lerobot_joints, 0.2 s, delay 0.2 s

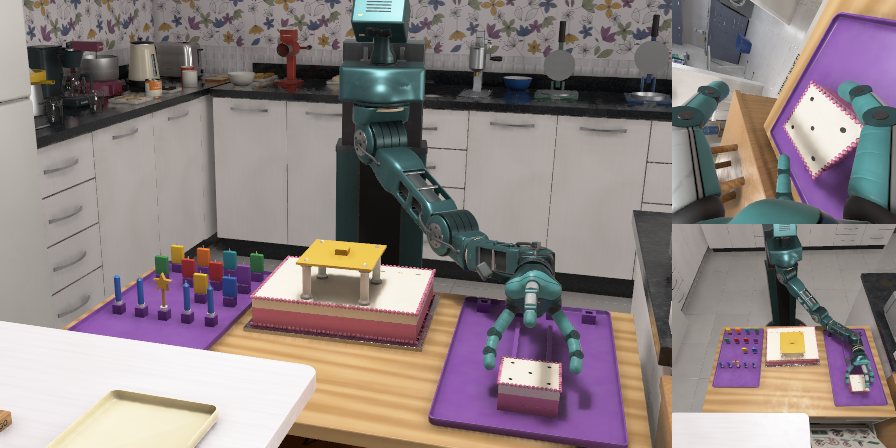R joints -31 60 40 -93 -42 -89, 808 258 98, 86 -12 -50, -48 17 -86, 136, tips 0 -77 153, 66 38 153, -66 38 152. Torso joints 464. Base. Camera 1989 38 653, -95 -7 -29, -8 100 1
{"j1.pos": -30.9, "j2.pos": 60.4, "j3.pos": 39.7, "j4.pos": -93.5, "j5.pos": -41.7, "j6.pos": -89.2, "grip.pos": 92, "thumb_x.pos": 0.0, "thumb_y.pos": -76.9, "thumb_z.pos": 152.7, "index_x.pos": 65.9, "index_y.pos": 38.0, "index_z.pos": 152.6, "middle_x.pos": -65.6, "middle_y.pos": 37.9, "middle_z.pos": 152.5, "t1.pos": 463.5, "forward.pos": 0.0, "left.pos": 0.0, "turn_left.pos": 0.0}

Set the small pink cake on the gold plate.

{"j1.pos": -30.7, "j2.pos": 60.3, "j3.pos": 34.7, "j4.pos": -99.1, "j5.pos": -42.1, "j6.pos": -81.6, "grip.pos": 85, "thumb_x.pos": 0.0, "thumb_y.pos": -69.9, "thumb_z.pos": 152.6, "index_x.pos": 59.9, "index_y.pos": 35.0, "index_z.pos": 152.6, "middle_x.pos": -59.6, "middle_y.pos": 34.9, "middle_z.pos": 152.5, "t1.pos": 463.6, "forward.pos": 0.0, "left.pos": 0.0, "turn_left.pos": 0.0}
